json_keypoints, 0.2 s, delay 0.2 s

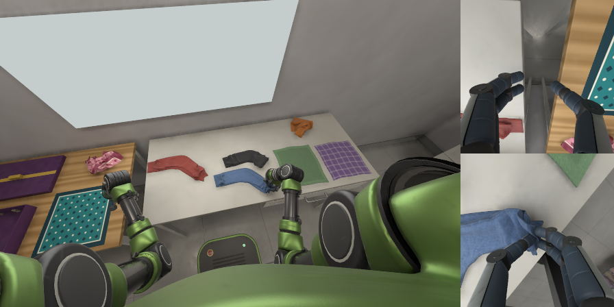R 378 -302 847, -9 -7 -99, -77 -63 12, 0, tips 0 -9 145, 12 4 147, -12 4 147. L 439 455 883, 0 0 -100, 3 100 0, 42, tips 0 30 145, 12 -29 147, -12 -29 147. Base. Head -11 57. Camera 101 -13 1701, 53 -10 -84, -19 -98 0
{"right": {"points": [389.2, -292.5, 966.6, 385.6, -295.2, 846.3, 370.3, -307.8, 848.7], "thumb": [0.0, -9.5, 145.3], "index": [11.5, 3.7, 146.6], "middle": [-11.5, 3.6, 147.0]}, "left": {"points": [439.0, 454.4, 1002.6, 440.3, 485.9, 882.7, 438.3, 423.7, 882.5], "thumb": [0.0, 30.3, 145.3], "index": [11.5, -29.3, 146.5], "middle": [-11.5, -28.8, 146.6]}, "base": [0.0, 0.0, 0.000], "head": [-0.188, 0.996]}

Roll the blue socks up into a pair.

{"right": {"points": [423.4, -264.3, 961.1, 396.6, -286.2, 845.7, 382.2, -298.0, 853.0], "thumb": [0.0, 16.9, 130.6], "index": [11.5, -16.1, 135.8], "middle": [-11.5, -16.8, 135.5]}, "left": {"points": [439.3, 454.6, 1002.5, 440.5, 486.1, 882.6, 438.4, 423.8, 882.4], "thumb": [0.0, 30.3, 145.2], "index": [11.5, -29.5, 146.6], "middle": [-11.5, -28.6, 146.6]}, "base": [0.1, 0.0, 0.000]}
